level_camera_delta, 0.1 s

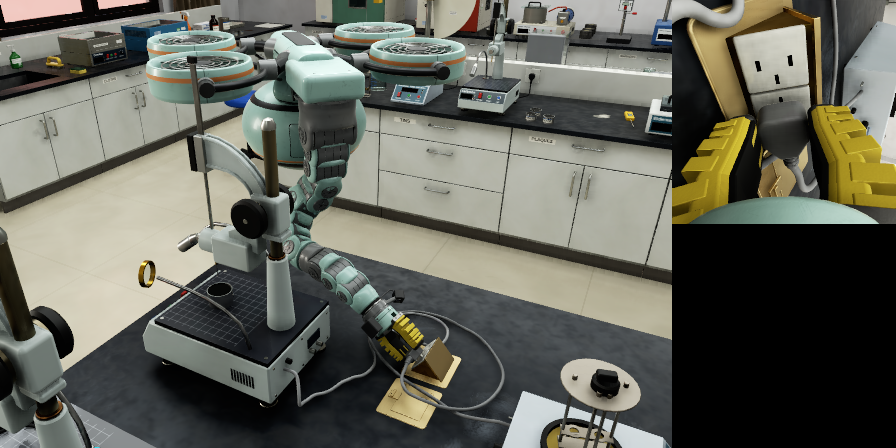R 156 833 1006, 67 53 -52, 47 -85 -25, 30. Camera 879, 0 46 89, 100 1 0

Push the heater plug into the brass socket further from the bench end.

R503503497500500500491
